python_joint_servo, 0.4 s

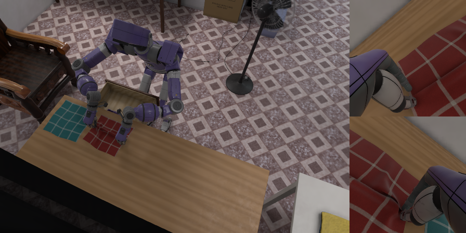R joints 99 39 -72 101 40 -77 62, 605 -130 819, 0 0 -100, 100 -4 0, 0, tips 14 38 125, 17 52 126, 6 45 62, -10 43 56. L joints 91 31 -59 95 36 -80 49, 620 96 819, 0 0 -100, -100 6 0, 4, tips 14 -33 125, 16 -60 126, 7 -44 74, -10 -40 66. Torso joints 328. Base. Camera 1078 644 2184, -48 -20 -86, -41 91 1
right.servo_j([1.724, 0.687, -1.248, 1.760, 0.698, -1.346, 1.080])
right.gripper.move(0.000)
right.move_thumb(0.014, 0.038, 0.125)
right.move_index(0.017, 0.052, 0.126)
right.move_middle(0.006, 0.045, 0.062)
right.move_ring(-0.010, 0.043, 0.056)
left.servo_j([1.593, 0.538, -1.036, 1.666, 0.620, -1.392, 0.864])
left.gripper.move(0.004)
left.move_thumb(0.014, -0.033, 0.125)
left.move_index(0.016, -0.060, 0.126)
left.move_middle(0.007, -0.044, 0.074)
left.move_ring(-0.010, -0.040, 0.066)
torso.move(0.328)
base.move(0.000, 0.000, 0.000)

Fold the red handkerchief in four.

right.servo_j([1.720, 0.686, -1.250, 1.757, 0.695, -1.342, 1.081])
right.move_thumb(0.017, 0.056, 0.118)
right.move_index(0.019, 0.036, 0.119)
right.move_middle(0.006, 0.045, 0.063)
right.move_ring(-0.010, 0.044, 0.056)
left.servo_j([1.589, 0.537, -1.037, 1.665, 0.615, -1.387, 0.865])
left.move_thumb(0.015, -0.033, 0.125)
left.move_index(0.015, -0.060, 0.126)
